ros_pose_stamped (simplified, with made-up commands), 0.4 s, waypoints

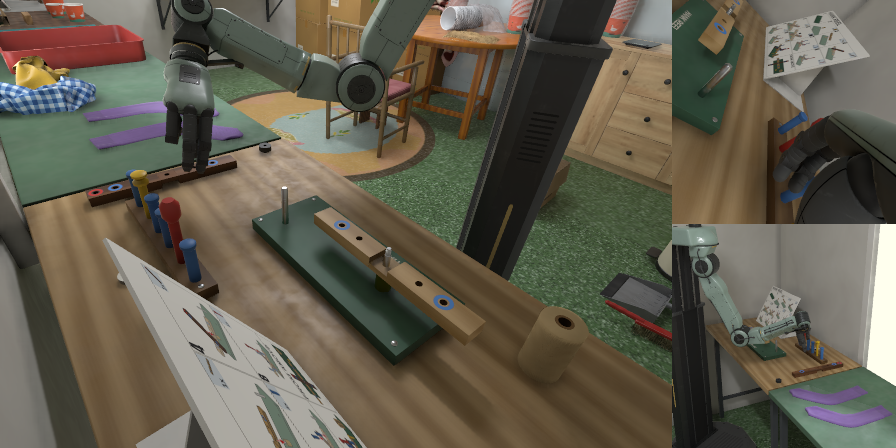R 473 325 109, 11 23 -97, -59 79 12, 54, tips 20 20 149, 31 93 150, 8 93 150, -14 48 79. Base. Camera 24 869 448, 23 -77 -59, -94 -32 5
pose: {position: {x: 0.4732, y: 0.3251, z: 0.1090}, orientation: {x: -0.306, y: 0.943, z: 0.095, w: 0.089}}
gripper: {position: 0.0538}
thumb: {thumb_x: 0.0196, thumb_y: 0.0198, thumb_z: 0.1486}
index: {index_x: 0.0311, index_y: 0.0927, index_z: 0.1500}
middle: {middle_x: 0.0084, middle_y: 0.0928, middle_z: 0.1500}
ring: {ring_x: -0.0135, ring_y: 0.0482, ring_z: 0.0793}
base: {forward: 0.0000, left: 0.0000, turn_left: 0.000}

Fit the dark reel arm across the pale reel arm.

pose: {position: {x: 0.6069, y: 0.3067, z: 0.0533}, orientation: {x: -0.466, y: 0.871, z: 0.074, w: 0.138}}
thumb: {thumb_x: 0.0197, thumb_y: 0.0200, thumb_z: 0.1486}
index: {index_x: 0.0311, index_y: 0.0928, index_z: 0.1499}
ring: {ring_x: -0.0135, ring_y: 0.0482, ring_z: 0.0794}
base: {forward: 0.0002, left: 0.0000, turn_left: 0.000}
